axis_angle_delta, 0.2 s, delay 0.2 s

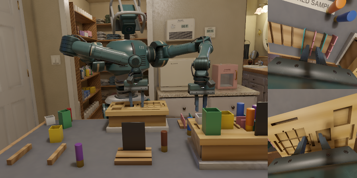R 416 -91 115, 0 1 -100, -40 -92 -1, 42. L 544 179 89, -1 0 -100, -41 -91 0, 22. Base. Camera 1280 -406 365, -93 32 -18, 34 94 -4

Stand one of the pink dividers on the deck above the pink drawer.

right position: 0.0 0.0 0.0
left position: 0.0 -0.1 -1.7; rotation: 0.01 -0.01 1.00 0.5
base: 0.0 0.0 0.0
